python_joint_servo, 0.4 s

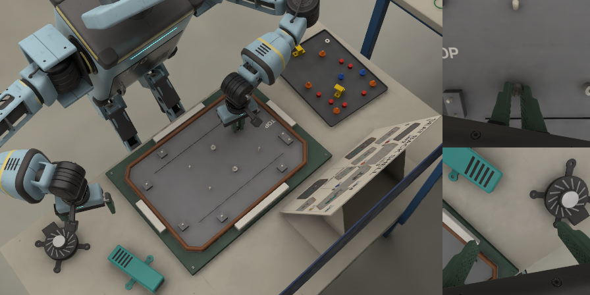R joints 119 84 -84 120 -85 98 -116, 388 -425 135, 1 1 -100, -47 -88 -1, 110. L joints 119 29 -104 117 87 -78 73, 409 91 23, 0 0 -100, -25 -97 0, 14. Torso joints 417. Base. Camera 1037 -492 1438, -38 31 -87, 67 74 -3
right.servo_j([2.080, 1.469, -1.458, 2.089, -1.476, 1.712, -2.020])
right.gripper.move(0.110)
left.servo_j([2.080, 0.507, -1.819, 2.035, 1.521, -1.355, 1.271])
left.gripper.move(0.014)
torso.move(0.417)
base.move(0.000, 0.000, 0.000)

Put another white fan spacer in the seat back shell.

left.servo_j([2.073, 0.506, -1.823, 2.033, 1.511, -1.350, 1.272])
left.gripper.move(0.000)
